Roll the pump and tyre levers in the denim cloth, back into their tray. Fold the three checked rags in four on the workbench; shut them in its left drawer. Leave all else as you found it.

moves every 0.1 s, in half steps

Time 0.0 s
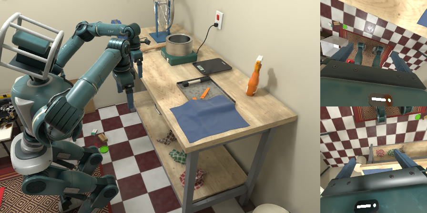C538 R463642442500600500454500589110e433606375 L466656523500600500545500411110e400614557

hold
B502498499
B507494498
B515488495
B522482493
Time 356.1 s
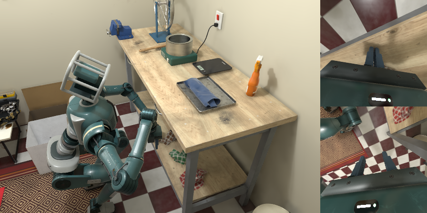C538 R484728455500600500598500517050e462708392 L489852590516599494531500595004e432748621

hold
hold
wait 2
L499502501500500500505
hold
hold
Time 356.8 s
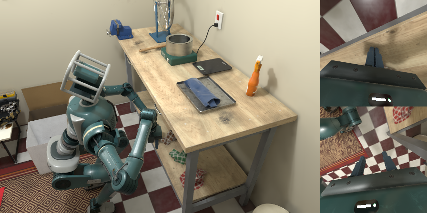C538 R484728455500600500598500517050e462708392 L489852591516598494531500595002e432748621

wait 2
L500492500
L497482500
L496466501
L494452503
L490442504e490458527
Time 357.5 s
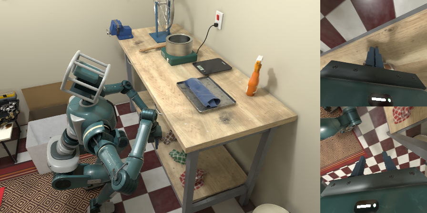C538 R484728455500600500598500517050e462708392 L488847591516598495530500595002e430744625

L483438505
L472440508501502501500
L459444509501506501500
L442448512500514503500
L428446517501522504500
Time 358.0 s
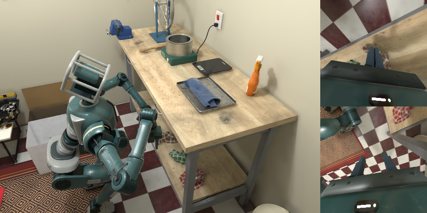C538 R484728455500600500598500517050e462708392 L480831593516599495534499594002e421732634

L419450520503524506500
L415454518501524507500
L415456518501522507500e427466525
L416454520503522506500
L423448518503522506500e406484518
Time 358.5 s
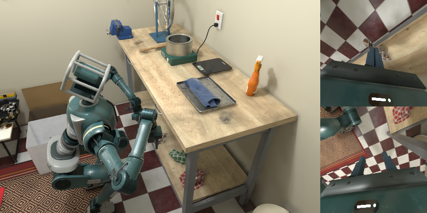C538 R484728455500600500598500517050e462708392 L457817598510599494553500585002e400723643

L427440520503522506500
L436432520503522506500
L447422520503522506500
L457416519506520506500
L464412518506518506500
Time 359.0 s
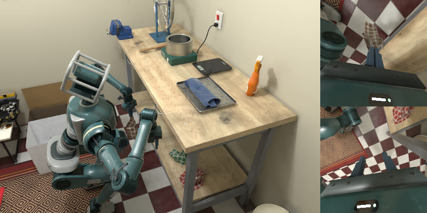C538 R484728455500600500598500517050e462708392 L440798604505600495569500572002e374719644

L471408516506518506500
L478406515504518504500
L484406510503518506500
L487406507503516506500
L493402504503514503500
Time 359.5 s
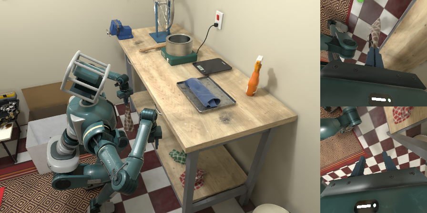C538 R484728455500600500598500517050e462708392 L432770607501600499581500558002e365718642

L499402499501510501500
L502402493500508503500
L504404490499506501500e528468503
L506408489500506500500e532460502
L506418489500506500500e530464502
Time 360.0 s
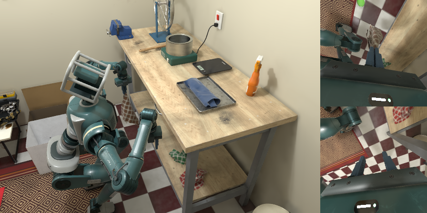C538 R484728455500600500598500517050e462708392 L432743605500600500585500552002e371711643

L506444492499504501500e523472500
L504466496
L501484499
L501494499
hold
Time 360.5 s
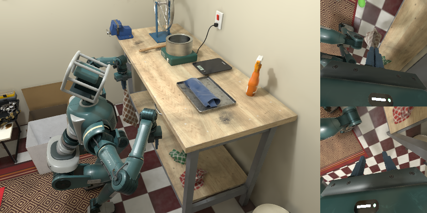C538 R484728455500600500598500517050e462708392 L433735604500600500586501550002e374706643

L500500500500502500500
hold
hold
hold
hold
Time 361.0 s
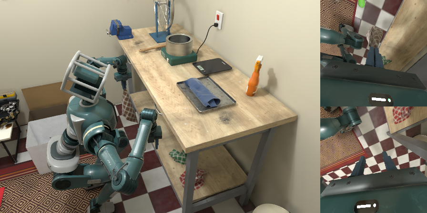C538 R484728455500600500598500517050e462708392 L433735604500600500587501550002e374706643

hold
hold
hold
R500496500 L500496500
R500488500e500490500 L500488500e500488500
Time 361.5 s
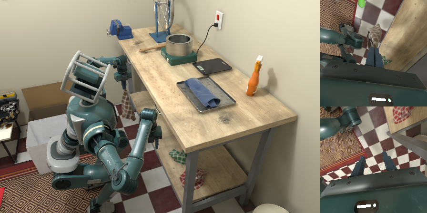C538 R484728455500600500598500517050e462708392 L433734604500600500587501550002e374706643

R500482500e500480500 L500480500e500478500
R500476500e499474499 L500474500e500472500
R500470500e499468499 L500470500e500468500
R500460500e500462500 L500462500e500462500
R500456500e501458501 L500458500e503460500
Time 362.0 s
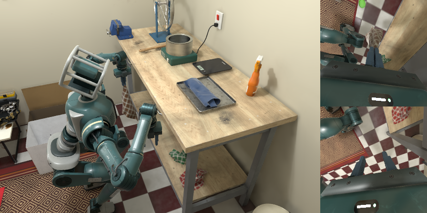C538 R484721455500600500598500517050e462700392 L433727604500600500587501550002e374698643

R500452500e501456501 L500450500e503456500
R500452500e501454501 L500450500e503454500
R500454500e501456501 L500454500e500456500
R500458500e500458500 L500460500e500458500
R500458500e500458500 L500458500e500458500
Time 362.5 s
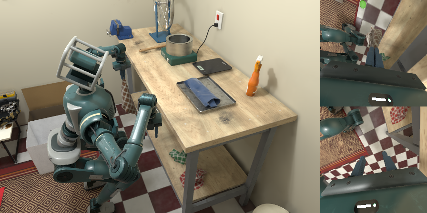C538 R484707455500600500598500517050e462687392 L433713604500600500587501550002e375686643

R500458500e500458500 L500458500e500458500
R500458500e500456500 L500458500e500458500
R500458500e500458500 L500458500e500458500
R500458500e500460500 L500460500e500458500
R500458500e500458500 L500458500e500458500
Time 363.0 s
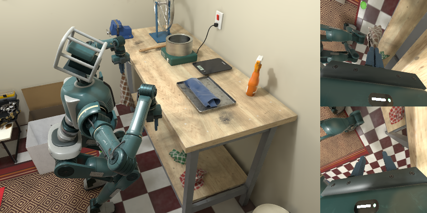C538 R484695455500600500598500517050e462676392 L433701604500600500587500550002e375674643

R500458500e500456500 L500456500e500458500
R500460500e500458500 L500458500e500458500
R500458500e500458500 L500458500e500458500
R500458500e500460500 L500460500e500458500
R500456500e500458500 L500458500e500458500
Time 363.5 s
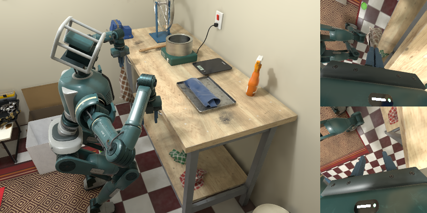C538 R484685455500600500598500517050e462664392 L433691604500600500587501550002e375662643

R500460500e500458500 L500458500e500458500
R500458500e500458500 L500458500e500456500
R500458500e500458500 L500456500e500456500
R500456500e500456500 L500456500e500458500
R500456500e500456500 L500456500e500458500
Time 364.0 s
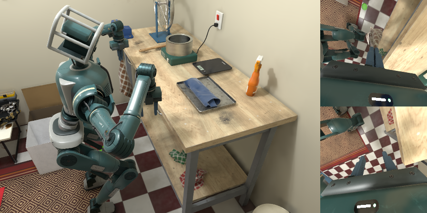C538 R484671455500600500598500517050e462652392 L433677604500600500587501550002e375650643

R500458500e500458500 L500458500e500458500
R500458500e500458500 L500458500e500458500
R500460500e500460500 L500460500e500458500
R500458500e500458500 L500458500e500458500
R500458500e500458500 L500458500e500458500
